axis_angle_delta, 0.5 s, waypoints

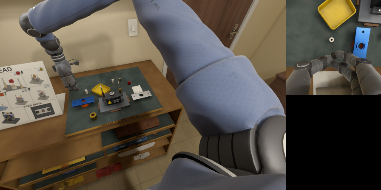R 834 -38 88, -12 -3 -99, -96 27 11, 2, tips 0 -14 176, 15 15 179, -15 4 175. Base. Camera 125 -50 587, 58 -41 -70, -57 -82 0

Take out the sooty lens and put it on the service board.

position: 0.8 0.5 -3.3; rotation: 0.16 -0.98 -0.06 0.6; gripper: 0.0; thumb: 0.0 0.7 -0.3; index: 0.0 -1.3 -0.5; middle: 0.0 0.1 0.0
base: 0.0 0.0 0.0
